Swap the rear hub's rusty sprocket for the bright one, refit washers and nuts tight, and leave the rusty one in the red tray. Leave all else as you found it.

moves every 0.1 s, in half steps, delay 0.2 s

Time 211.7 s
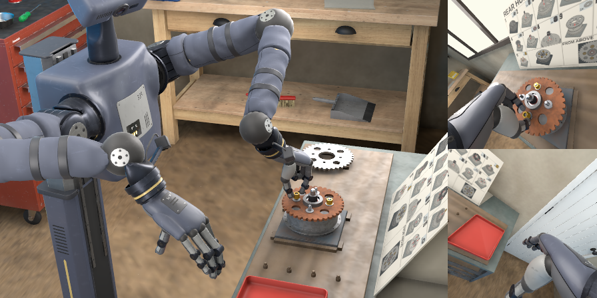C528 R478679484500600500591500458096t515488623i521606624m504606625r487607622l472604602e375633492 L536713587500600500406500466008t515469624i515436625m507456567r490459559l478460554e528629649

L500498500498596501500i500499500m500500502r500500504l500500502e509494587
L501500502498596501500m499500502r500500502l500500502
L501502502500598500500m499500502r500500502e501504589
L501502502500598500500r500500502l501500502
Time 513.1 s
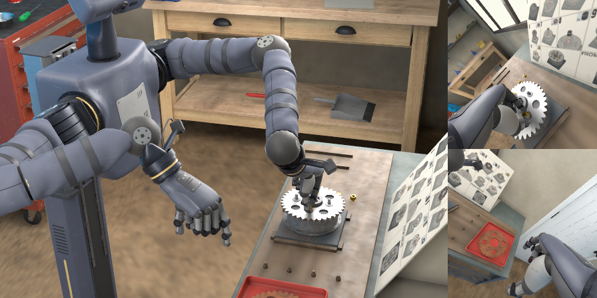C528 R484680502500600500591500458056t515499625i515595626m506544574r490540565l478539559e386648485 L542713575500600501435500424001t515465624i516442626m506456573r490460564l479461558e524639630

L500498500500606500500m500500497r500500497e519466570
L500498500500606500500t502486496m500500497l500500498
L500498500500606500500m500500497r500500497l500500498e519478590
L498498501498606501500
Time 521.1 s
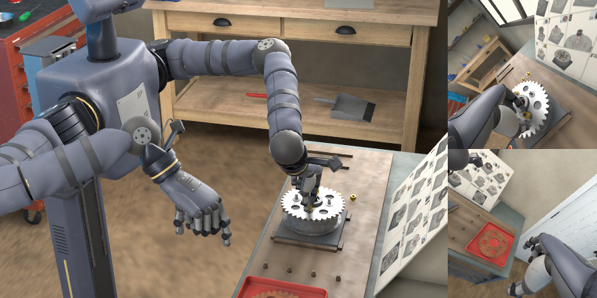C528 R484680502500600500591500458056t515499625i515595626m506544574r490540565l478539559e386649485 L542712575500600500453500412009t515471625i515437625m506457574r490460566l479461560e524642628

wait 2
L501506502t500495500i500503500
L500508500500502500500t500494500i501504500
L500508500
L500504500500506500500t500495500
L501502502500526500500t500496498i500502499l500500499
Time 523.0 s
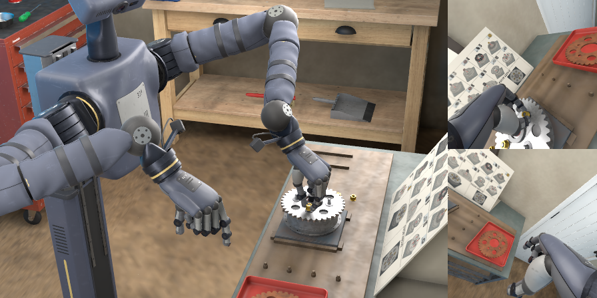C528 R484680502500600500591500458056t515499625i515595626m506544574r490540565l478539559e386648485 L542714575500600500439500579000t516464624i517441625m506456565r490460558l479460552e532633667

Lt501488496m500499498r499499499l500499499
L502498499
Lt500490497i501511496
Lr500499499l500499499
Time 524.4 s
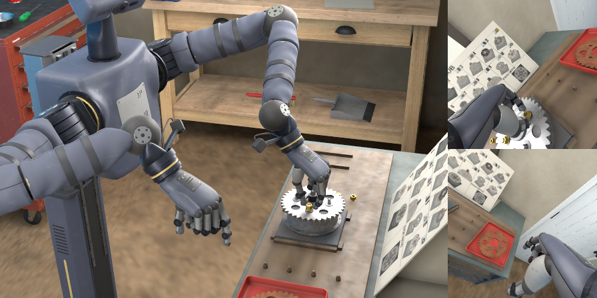C528 R484680502500600500591500458056t515499625i515595626m506544574r490540565l478539559e386648485 L543713575500600500404500529008t515469624i516438625m506455564r490460558l478459552e531632658

L498500501502398499500r500501503l501503503
L498500501502398499500i500499500m500499503r500501503l500501505e479520415
L500502500503398501500m500500502l500500504
L497500499503406501500m500500502r500500502
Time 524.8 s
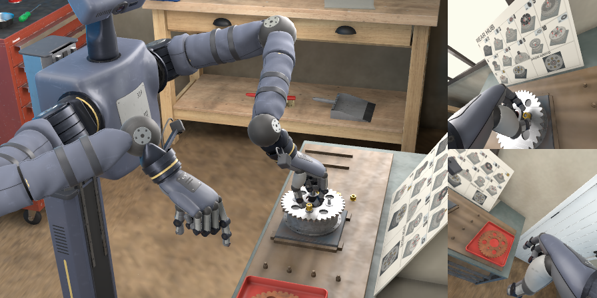C528 R484680502500600500591500458056t515499625i515595626m506544574r490540565l478539559e386649485 L543713575501600499411500455009t516470624i516436625m506456570r490461563l479461557e528634640

L498502501503420501500m500500502r500500502l500500502
L498502501500440500500m500500502e487520464
L498500501500460500500m500500502r500499501
L498500501500478500500i499500501m500500502r500499501
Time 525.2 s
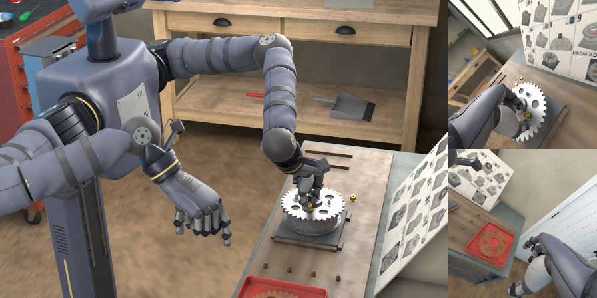C528 R484680502500600500591500458056t515499625i515595626m506544574r490540565l478539559e386649485 L543713575500600500444500417009t516470624i516436625m506456572r490461565l478461559e524640629

hold
L501502502500498500500
L501502502i499499500
hold
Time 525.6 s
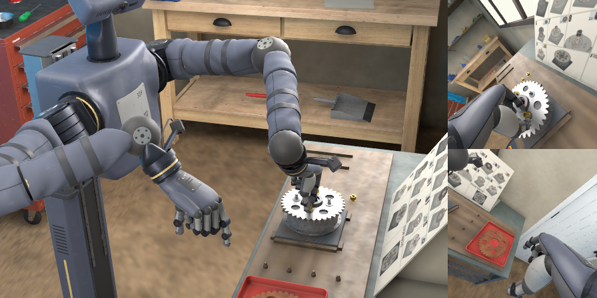C528 R484680502500600500591500458056t515499625i515595626m506544574r490540565l478539559e386649485 L542713575500600500453500412008t516470624i515437625m506456574r490460566l478461559e524641628

L500504500t499495500i500505500
L500506500500502500500i500504500
L500508500i501504500
Li500499500
L501502502500516500500t501495499i501505499m500500499
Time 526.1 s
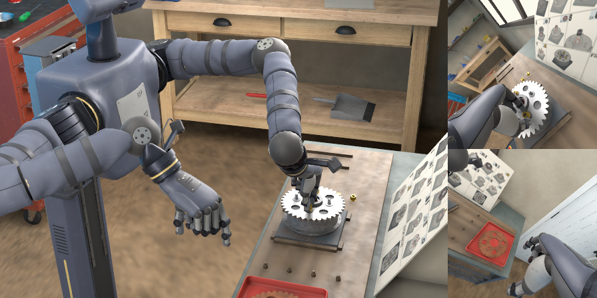C528 R484680502500600500591500458056t515499625i515595626m506544574r490540565l478539559e386649485 L542713575500600500452500412003t515467625i516441625m506456574r490460566l478461559e524642628

L501502502500540500500t501490497i501510497m500500497r500500497l501499498
L503502501498566501500t501486495i502514495
L502502499499590503500m500500497r500500497l501499497e516464552
L500500500500604500500t502485495i503514495m500500497r500500497
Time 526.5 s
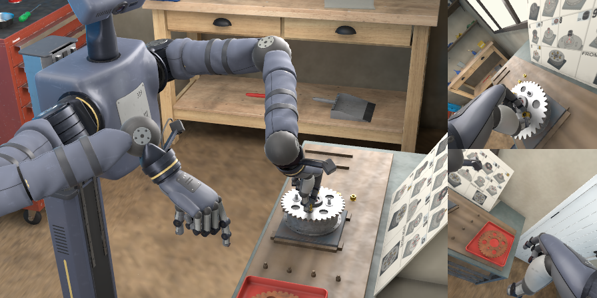C528 R484680502500600500591500458056t515499625i515595626m506544574r490540565l478539559e386649485 L542714575500600500436500424002t515466624i516442625m506456572r490460564l479461558e525639632

L500500500500608500500m500500497l500500498
L500500500500606500500m500500497r500500497l500500498e521480585
L500500500500606500500
L500500500500606500500i501513495m500500497r500499497l500499498e515494591
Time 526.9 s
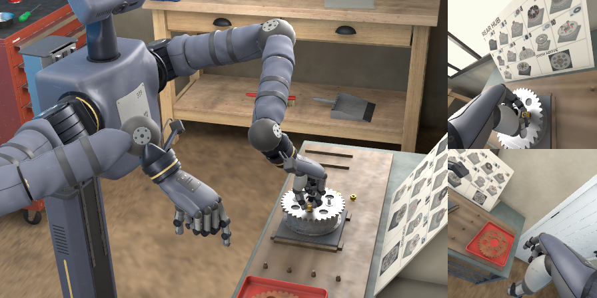C528 R484680502500600500591500458056t515499625i515595626m506544574r490540565l478539559e386649485 L543714575500600500400500490001t515465624i517443625m507456569r490460561l479460555e529633648

L501500502498606501500
L501500502498596501500m500500497r500499498l500499498e506502576
L501500502498580501500
L501500502498552501500m500499498r499499498l500499498
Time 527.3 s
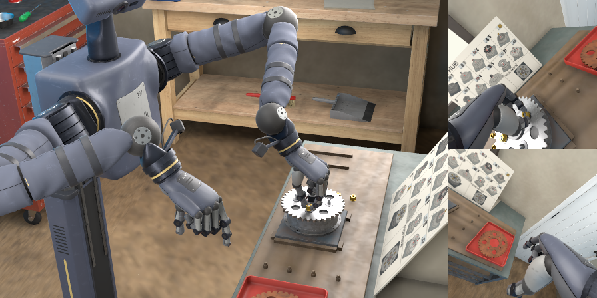C528 R484680502500600500591500458056t515499625i515595626m506544574r490540565l478539559e386648485 L542714575500600500429500570001t515465624i516442625m507456565r490459558l479459553e532633666

L501500502498522501500
hold
hold
L500496500t501489497i501510497m500500499r500499500
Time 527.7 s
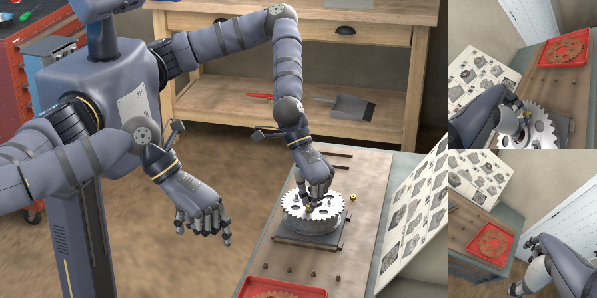C528 R484680502500600500591500458056t515499625i515595626m506544574r490540565l478539559e386648485 L542714575500600499448501585001t515465624i516442625m507455564r490458556l478458551e532633670

L500494500501496502500t500496499i500504499m500500499
L501494502502476499500t500501500i500499500m500500501r500501500
L501496502502450499500t500502500i500498500m500500501r500501500e497492473
L500498500500424500500t500503500i500497500
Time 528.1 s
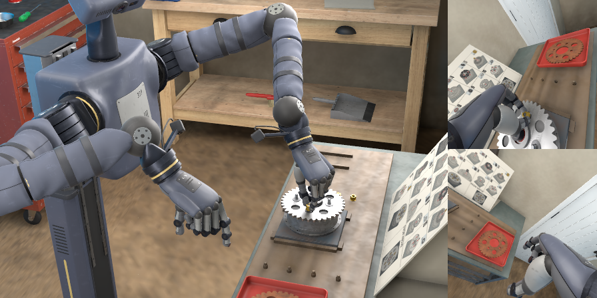C528 R484680502500600500591500458056t515499625i515595626m506544574r490540565l478539559e386648485 L542713575500600500445500583002t515466624i516441626m507455563r490458556l478458551e532633669

L499500498500408500500t500504500i500497500e495494431
L499500498500400500500
L499500498500398500500m500500502r500500502l500501501e485500409
L498502501502398499500i499499500r500499504l500502504
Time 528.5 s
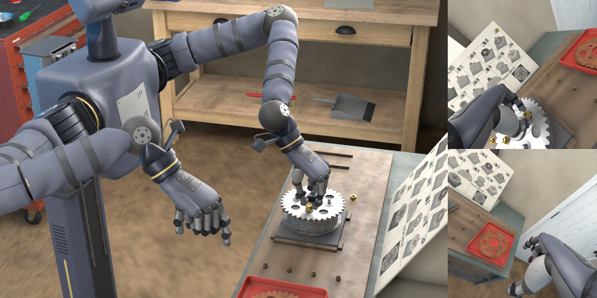C528 R484680502500600500591499458056t515499625i515595626m506544574r490540565l478539559e386648485 L543713575500600500408500539008t515469624i516438626m507455564r490459556l478458551e531632656

L498500501502398499500m500503505r500501504l501503504
L498500501503398501500m500501504r500501503l501501505e479524420
L500502500503400501500r500503504
L499502498501414502500m500500502l500500503
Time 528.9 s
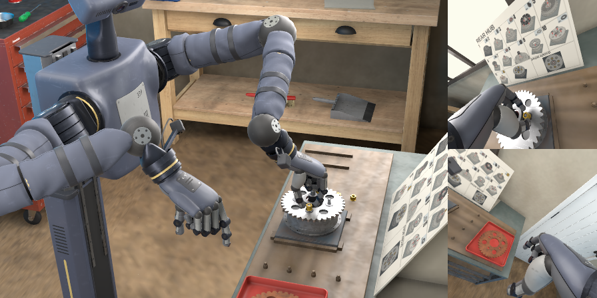C528 R484680502500600500591500458056t515499625i515595626m506544574r490540565l478539559e386648485 L543713575500600499407500464009t515470624i515436626m507457567r490459560l478461555e527635638

L497502499501430502500i500499500m500500502r500500502e484522457
L498502501500450500500r500500502l500500502
L499502503500468500500m499500502r500499501
L499502503501484502500m499500502r500499502
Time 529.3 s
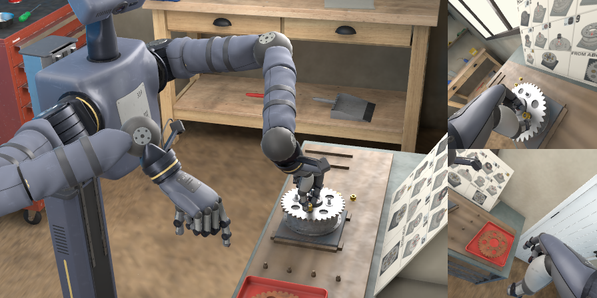C528 R484680502500600500591500458056t515499625i515595626m506544574r490540565l478539559e386649485 L543713574500600500446500416009t515470624i516437625m507457571r490461564l478461558e524640629

Li499498500m500500502
L500502500500500500500m500500502
Li499497500
Lt500496500i500502501m500500502l501501500
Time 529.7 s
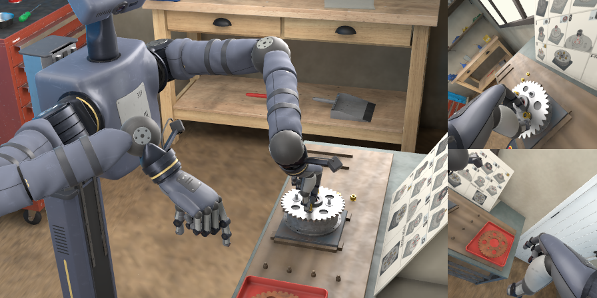C528 R484680502500600500591500458056t515499625i515595626m506544574r490540565l478539559e386649485 L543713575500600500453500412008t515470624i515437625m506457573r490460566l478460559e523641628

L500504500t500495500
L500506500t500495500i500503500
L500506500500502500500t500495500i501505500
L501504502500506500500t500498499i500502499
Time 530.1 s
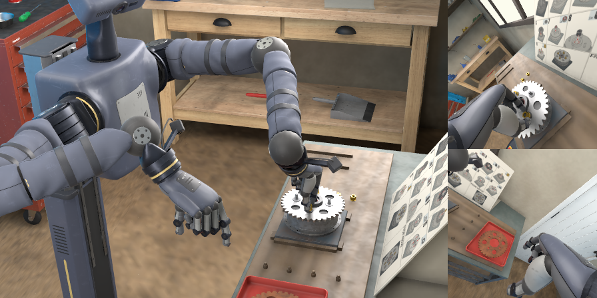C528 R484680502500600500591500458056t515499625i515595626m506544574r490540565l478539559e386649485 L542713575500600500452500412003t515466625i516440625m506457575r490460566l479461559e523641627

L501502502500528500500t501493498i501507498m500500498r500500499l500500499
L500502500500552500500t501488496i502512496m500500497r500500497l500500497
L501500502498578501500t501486495i502513495l501500497
L501500502498598501500t500491497i501509497m500500497r500500497e519466561
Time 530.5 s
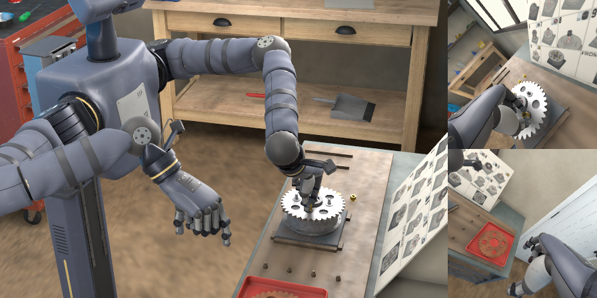C528 R484680502500600500591500458056t515499625i515595626m506544574r490540565l478539559e386649485 L542714575500600500430500429001t515465624i516442625m506457573r490460564l479461558e525639630

L501500502500606500500t500493498i501507498m500500497r500500497l501499497
L500500500500606500500t500491497i501508497m500500497e518472579
L500500500500606500500t501489497i502509497m500500497r500500497
L501500502500608500500t501488496i502511496m500500497r500499497l500500498e517490593
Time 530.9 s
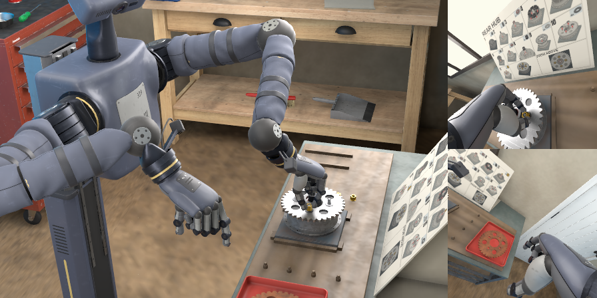C528 R484680502500600500591500458056t515499625i515595626m506544574r490540565l478539559e386649485 L542714575500600500400500500001t515466624i516442625m507457569r490460560l479460554e529633645

L501500502498608501500t501486496i502512496m500500497l500500498
L501500502498604501500m500500497r500499498e509506583
L501500502498588501500m500500497r499499498l500499499
L501500502498566501500t500488496i502513495l500499499
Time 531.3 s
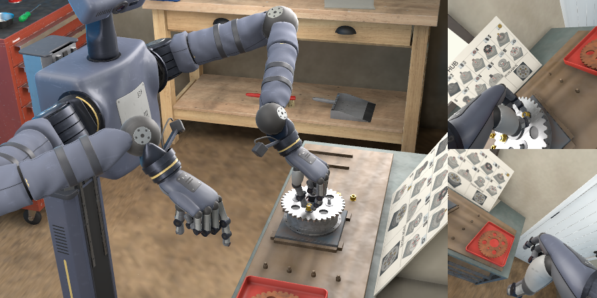C528 R484680502500600500591500458056t515499625i515595626m506544574r490540565l478539559e386648485 L542714575500600501429500571000t516464624i516442625m507456566r491459558l479460552e532632664

L503500501498536501500
Lm500499498r500499499l500499499
Lt501490496i502511496
L503500501500500500500t500494498i501507498m500499499r500498499
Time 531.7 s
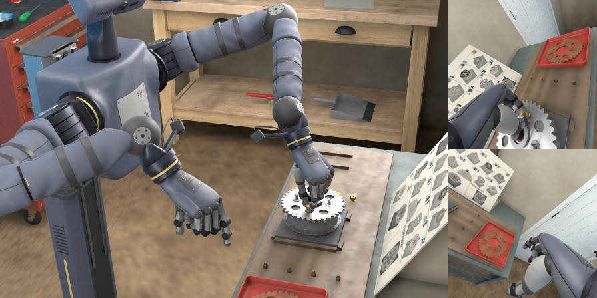C528 R484680502500600500591500458056t515499625i515595626m506544574r490540565l478539559e386649485 L542714575500600500448500585001t515465624i516442625m507456564r490458557l478459551e532633670

Lt500496499i501505499m500500501r500499500
Lr500500501l500500501
Lt500496499i501504499
L500496500t500498499i500502499r499500500
L500494500500496500500t500501500i500499500m500500499r500500499l500500499e497488497
L500496500500476500500t500502500i500498500
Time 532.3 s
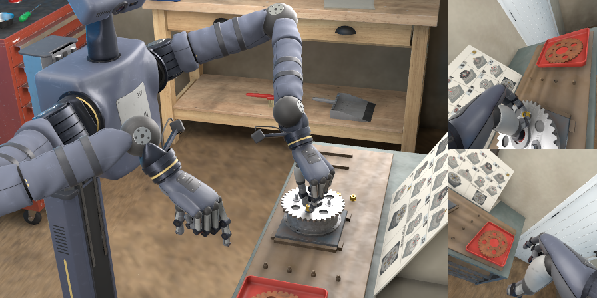C528 R484680502500600500591500458056t515499625i515595626m506544574r490540565l478539559e386649485 L542713575500600500448500585003t516466624i516441626m507456564r490458557l478458552e532633670

L500498500500450500500t500503500i499497500
L498500501500424500500e498496453
L497498499500408500500i499498500m500500501r500500501l501500501
L499498498502400499500t500501500i500498500m500499503r500501504l501501504e489496413
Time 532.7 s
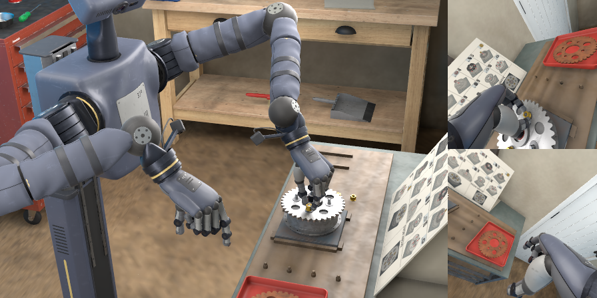C528 R484680502500600500591500458056t515499625i515595626m506544574r490540565l478539559e386649485 L543713575500600500422500562007t516469624i515438625m507456563r490458556l478458551e531632664

L499500498502398499500m500501504l500501503
L499500498500398500500i500499500m499501508r500501507l500502505e481506410
L500502500500398500500m499500505l500500503
L500500500503398501500m500500504r500501505l500500503
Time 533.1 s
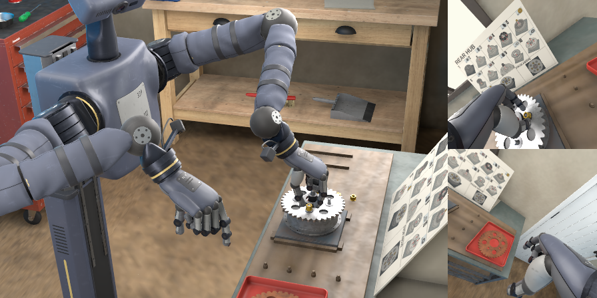C528 R484680502500600500591500458056t515499625i515595626m506544574r490540565l478539559e386648485 L543713575500600499400500501009t516470624i515436626m507456566r490459560l478459554e529632646

L498502501503402501500m500500502r500500502l501500502e479526429
L497500499501414502500m500500502r500500502l500500502
L498500501500428500500t499501500m500500502r500500501l501501502
L499500503502450499500m500500502
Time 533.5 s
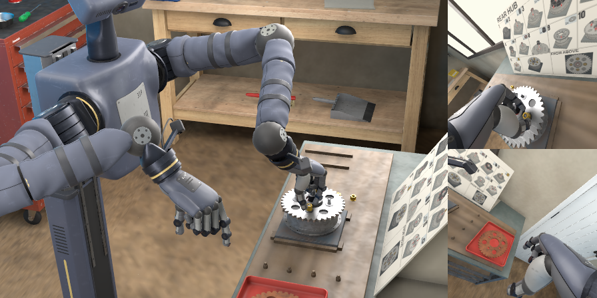C528 R484680502500600500591500458056t515499625i515595626m506544574r490540565l478539559e386648485 L543713574500600499430500428008t516470624i516437625m506457572r490459565l478460558e525638632

L499502503503468501500m500500502
L500502500501484502500i499499500
Li499498500
hold
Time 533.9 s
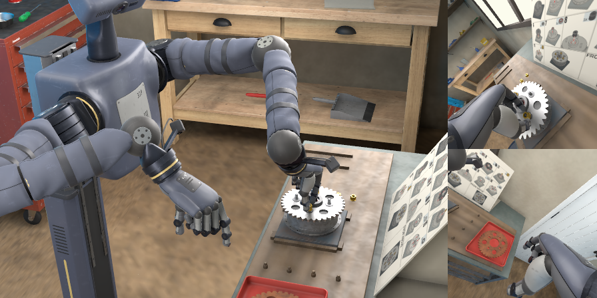C528 R484680502500600500591500458056t515499625i515595626m506544574r490540565l478539559e386648485 L543713575500600500453500412009t515471624i515437625m506457574r490460566l479461559e523641627

Li499498500
Lt500496500i500502500
L498504501t500495500i500503501
L498506501
L500506500499502498500t500496500i500504500
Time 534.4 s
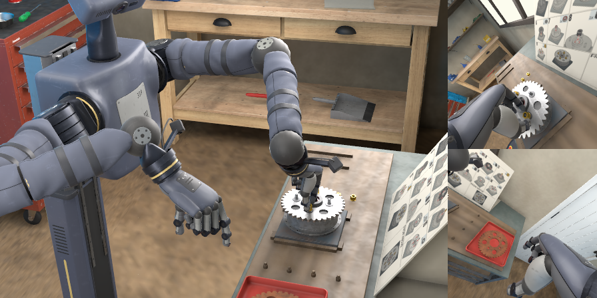C528 R484680502500600500591500458056t515499625i515595626m506544574r490540565l478539559e386649485 L542713575500600500453500412007t515469624i515438625m506456574r490460566l479461559e523641627

L500504500500506500500t501500500i500501500
L500502500498528501500t501495498i501506498m500500499r500500499
L502502499498554501500t501489496i502510496m500500497r500500497l500500497e509476527
L503502501500580500500t501486496i503514495
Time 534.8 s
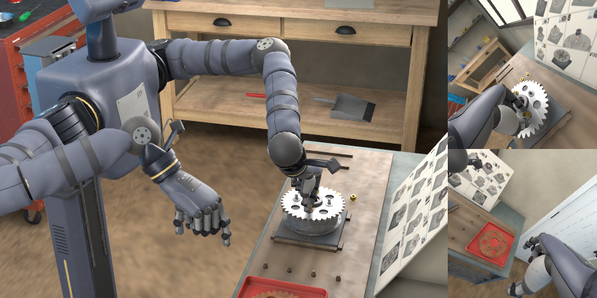C528 R484680502500600500591500458056t515499625i515595626m506544574r490540565l478539559e386648485 L542713575500600500445500417003t515466624i516441626m506456574r490460566l479461559e524641629

L500500500500598500500t500491497i501509497m500500497r500500497l501500497
L500500500500606500500t501493498i501507498m500500497r500500497l501499498e520466572
L500500500500606500500t501492497i501508497m500500497r500500497l501499498
L500500500498606501500t501490497i501510497m500500497r500500497l500500498e519484585
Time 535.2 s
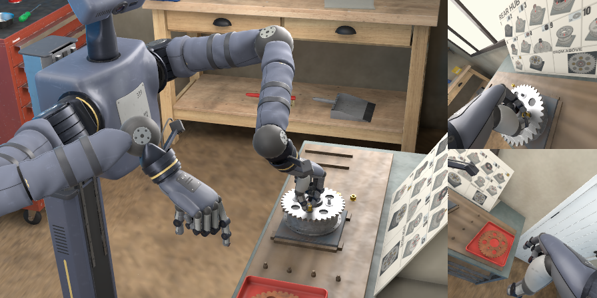C528 R484680502500600500591500458056t515499625i515595626m506544574r490540565l478539559e386649485 L542714575500600500404500471002t515465624i516442625m506456570r490460562l479461556e528634641

L500500500498606501500t501488496i501511496m500500497r500500497l500500498
L500500500500606500500t501487496i502512496m500500497l500500498e513496592
L500500500500604500500m500500497r500499497l500499498
L501500502498588501500m500500497e504504561
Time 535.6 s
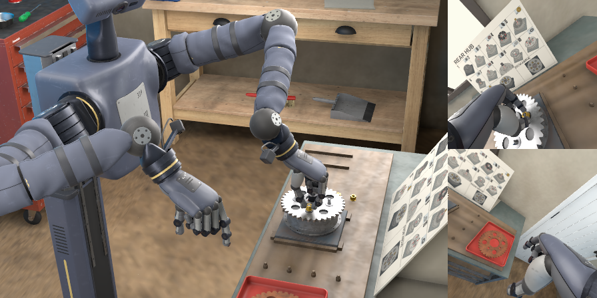C528 R484680502500600500591500458056t515499625i515595626m506544574r490540565l478539559e386649485 L542714575500600501412500548001t515465624i516442625m507456567r491460559l479460553e531632660

L501500502498566501500l500499499
L500500500498536501500i502513495m500499498r499499499l500499499
L502500499498512501500
Lt502490497i502511496r499499499
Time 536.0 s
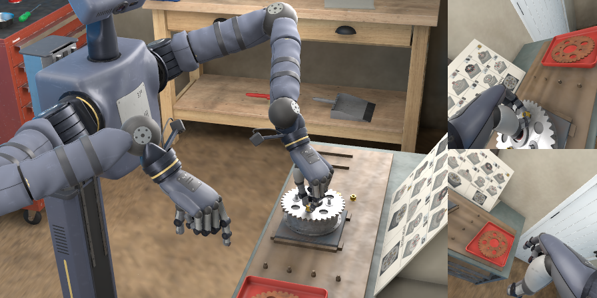C528 R484680502500600500591500458056t515499625i515595626m506544574r490540565l478539559e386648485 L542714575501600500446500584001t515465624i516442625m507456564r491459557l479459552e531632669

Lt501494498i501506498r500498499
Lt501497499i501503499r500499500
L500496500t500499500i500501500
L500494500501496502500t499500500i500499500r500501500
L500494500501476502500t500501500i500498500r500501500
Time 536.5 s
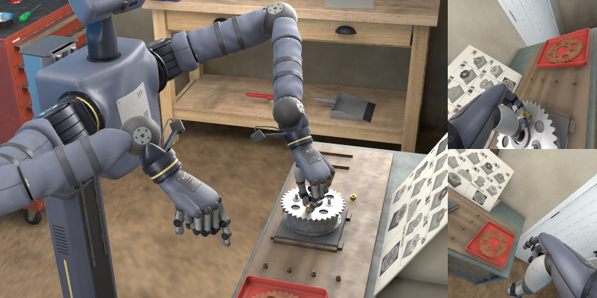C528 R484680502500600500591500458056t515499625i515595626m506544574r490540565l478539559e386648485 L542713575500600499447501585003t515466624i516441625m507455563r490457556l478458551e531632669

L500498500502450499500t500503500i500497500
L498500501502426499500i499498500e497494451
L497500499500408500500t500502500i499498500m500500501r500500501l500500501
L499500498499400498500m500500502r500501502e488494416
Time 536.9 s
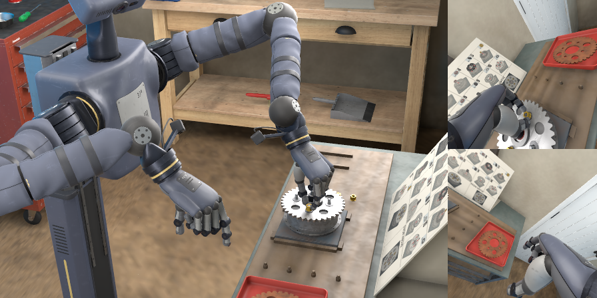C528 R484680502500600500591500458056t515499625i515595626m506544574r490540565l478539559e386648485 L542713575500600500427500569006t515468624i516439625m507455563r490458556l478458551e531631664

L500500500502398499500i500498500m500503504r500503503l501503503
L500500500502398499500t500501500m500501504r500501505l501502505e490528415
L500502500502398499500m500501508l500501503
L500502500503398501500r500500503l500500502
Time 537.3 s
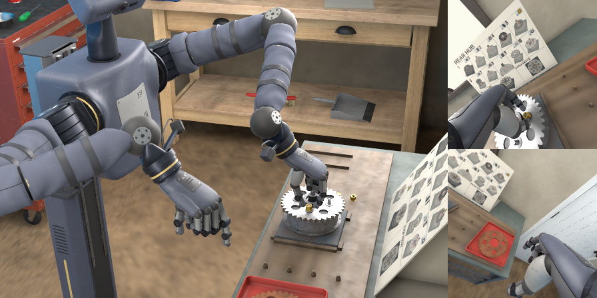C528 R484680502500600500591500458056t515499625i515595626m506544574r490540565l478539559e386648485 L543712575500600499400500502008t515469624i515437625m507457566r490460559l479460553e529633647

L498502501501400502500r500500502l500500502e478524427
L496500500500412500500m499500502r500500502
L498500501502428499500m499500502r500500502
L499500503503450501500r500500502l500500502
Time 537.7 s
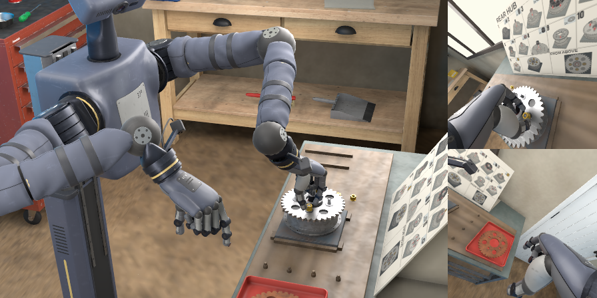C528 R484680502500600500591500458056t515499625i515595626m506544574r490540565l478539559e386649485 L543713575500600499425499433009t515470624i516437625m507457573r490460563l478461557e526639633

L501500502501468502500r500500502e492508482
L500502500500484500500i499499500
hold
hold
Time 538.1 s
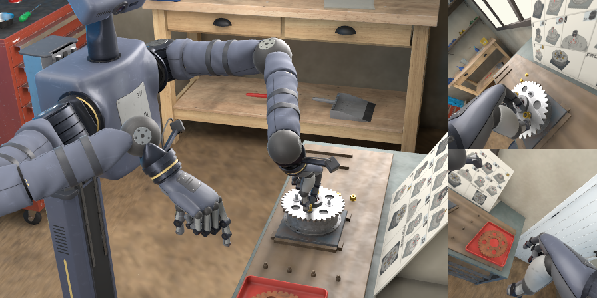C528 R484680502500600500591500458056t515499625i515595626m506544574r490540565l478539559e386648485 L542713575500600500453500412008t515470624i516437625m506457574r490460566l478461559e524642628

hold
L501504502t500496500i500502500
L501506502498502501500i500503500
L500506500t500496500
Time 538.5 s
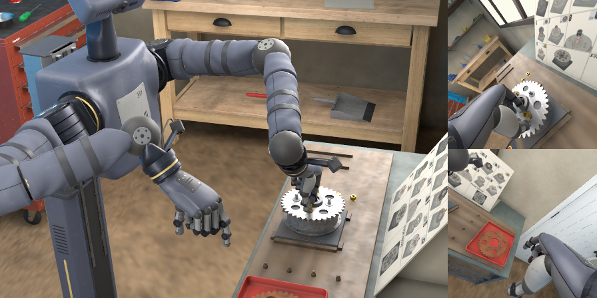C528 R484680502500600500591500458056t515499625i515595626m506544574r490540565l478539559e386648485 L542713575500600500453500412008t515470624i515438625m506457574r490460566l478461559e524642628

L500502500500506500500t500496500i500502501
L500502500500528500500t500496500i500497501
L500502500500552500500t500500499i500499500
L501502502500578500500t501495498i501505498m500500499r500500499e513470542
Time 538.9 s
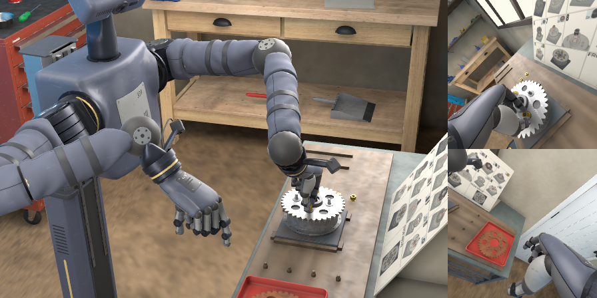C528 R484680502500600500591500458056t515499625i515595626m506544574r490540565l478539559e386648485 L542713574500600500440500420002t515465625i516440625m506457574r490460566l478461559e525642629

L503500501500598500500t501491497i502511497m500500497r500500497l501500497
L501500502500606500500t501487496i502514495
L501500502500606500500m500500497r500500497e521472585
L500498500500606500500t501486496m500500497r500500497l501499498
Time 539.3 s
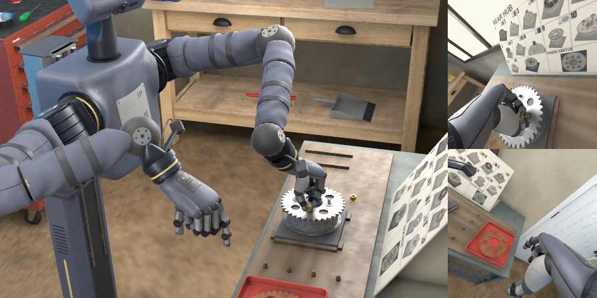C528 R484680502500600500591500458056t515499625i515595626m506544574r490540565l478539559e386649485 L542714574500600500405500470001t516465624i516441625m506457572r490460563l479461557e528636641

L498498501498608501500i502511496m500500497l501499498e516488593
L499500503498608501500m500500497r500500497l500499498
L501498502498604501500t501487496m500500497r500500497l500500498
L501498502498588501500e503502564
